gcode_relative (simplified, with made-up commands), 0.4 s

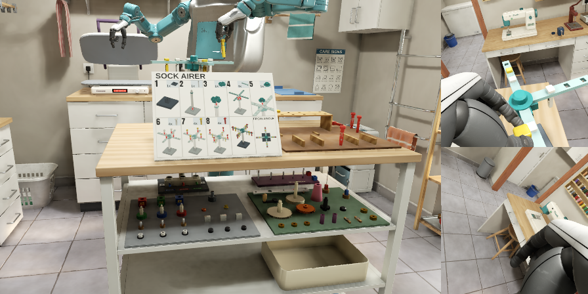R 377 -421 1235, 5 0 -100, 100 0 5, 27, tips 15 18 124, 15 76 125, 6 44 75. L 336 239 1265, -25 -41 -88, -92 39 8, 5, tips 16 -32 124, 17 -60 125, 6 -45 63. Base. Camera 1550 1126 1208, -78 -57 -27, -59 80 2

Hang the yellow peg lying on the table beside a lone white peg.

T1 G91 G1 X0.0 Y0.0 Z0.0 A0.0 B0.0 C0.0 S26.9
T2 G91 G1 X-7.4 Y-17.3 Z-3.4 A-4.6 B-1.2 C-3.5 S0.0
